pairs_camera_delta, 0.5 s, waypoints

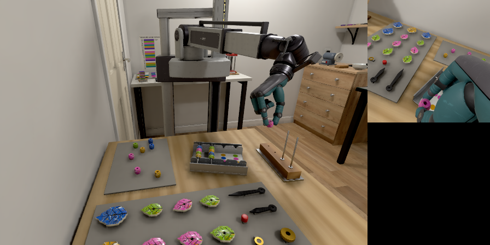R 244 -5 546, 10 99 -1, -98 10 -15, 0, tips 16 34 122, 16 61 122, 7 33 70, -8 29 64, -17 31 56. Camera 372, -2 -92 -40

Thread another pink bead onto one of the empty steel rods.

position x=+53 y=-8 z=+7 rotation rx=-1.1 ry=+3.2 rz=+2.2 grip=+1 thumb thumb_x=+1 thumb_y=+12 thumb_z=-5 index index_x=+1 index_y=-12 index_z=-3 middle middle_x=+0 middle_y=+0 middle_z=+0 ring ring_x=+0 ring_y=+0 ring_z=-1 little little_x=+1 little_y=+0 little_z=+1
